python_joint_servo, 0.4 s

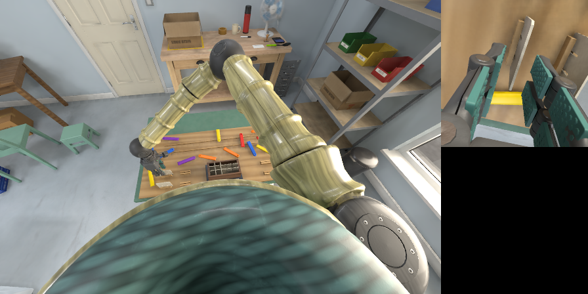R joints 97 -3 55 102 -90 -54 19, 538 218 93, 0 0 -100, -99 12 0, 30. Torso joints 833. Base. Head -15 57. Camera 119 -18 848, 53 -14 -83, -26 -97 0
arm.servo_j([1.700, -0.045, 0.960, 1.786, -1.566, -0.947, 0.339])
arm.gripper.move(0.030)
torso.move(0.833)
base.move(0.000, 0.000, 0.000)
head.move(-0.264, 0.987)

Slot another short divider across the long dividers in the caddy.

arm.servo_j([1.697, -0.048, 0.956, 1.784, -1.569, -0.943, 0.340])
